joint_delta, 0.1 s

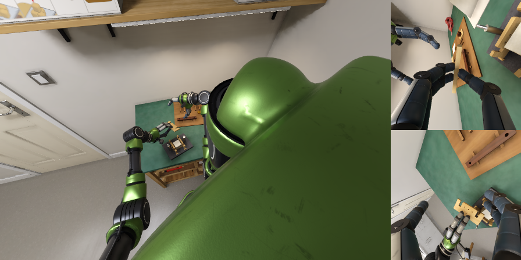R joints 48 1 123 60 -80 133, 483 -429 1061, 49 17 -85, -83 -20 -52, 107, tips 0 -62 146, 12 61 147, -12 61 147. L joints -40 29 68 30 -82 -56, 477 -329 992, -14 -95 -29, -4 30 -95, 3, tips 0 11 144, 12 -9 146, -12 -9 146. Torso joints 690. Base. Head -54 57. Camera 75 -58 1681, 32 -43 -84, -81 -59 0

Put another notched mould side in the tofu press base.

R500500500500500500501t500499500i500501500m500501500 L485544476402478304498t500490496i500511495m500509496 B500500500
